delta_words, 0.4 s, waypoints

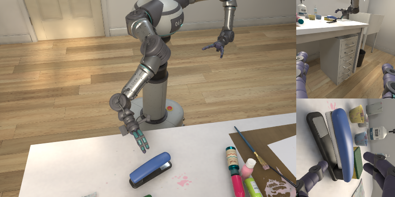R -9 637 444, 47 39 -79, 7 -91 -41, 42, tips 0 -27 96, 8 26 97, -8 26 97. L 327 653 1037, -59 7 -80, -80 -1 59, 83, tips 0 50 96, 8 -49 97, -8 -49 97. Camera 1455, 0 69 73, 100 -1 0

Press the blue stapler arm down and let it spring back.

R right 10 down 8 near 12 tipnear 2 ccw 5 tipleft 8t500500500i500500500m500500500 L right 0
